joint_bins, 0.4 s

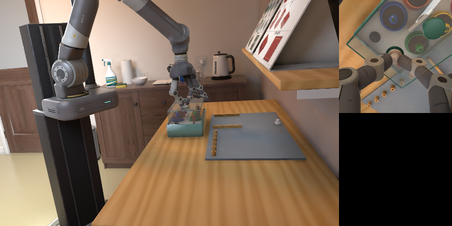R joints -26 22 21 114 -24 54 -38, 405 336 154, 0 1 -100, 24 97 0, 7, tips 0 -17 175, 30 103 173, 0 13 178, -30 102 174. Torso joints 702. Base. Camera 1184 -564 422, -67 69 -26, 73 68 -9

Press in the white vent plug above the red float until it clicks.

127 133 127 130 127 121 132 0 128 128 128 128 128 128 128 129 128 128 128 128 128 128 128 128
